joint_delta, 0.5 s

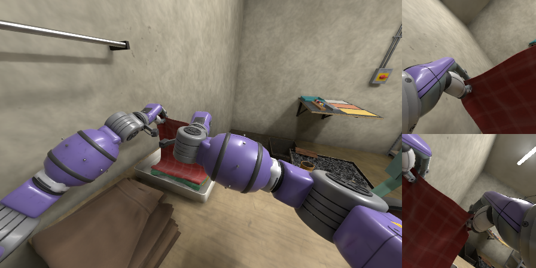R joints 109 7 -75 89 -7 -85 77, 685 67 230, 73 -7 -68, 68 -6 73, 0, tips 14 48 121, 25 50 125, 4 55 126, -12 47 122. L joints 89 44 -39 93 21 -41 40, 741 241 239, 73 -7 -68, -68 6 -73, 0, tips 14 -50 120, 22 -55 125, 3 -54 126, -13 -48 122. Torso joints 334. Base. Head 7 26. Camera 203 11 445, 89 11 -44, 12 -99 0

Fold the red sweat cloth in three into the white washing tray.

R495497500476498516503500t505519490i495485492m501488494 L505484494472499512492500t505483491i498517492m501511494r500500500 B500500500
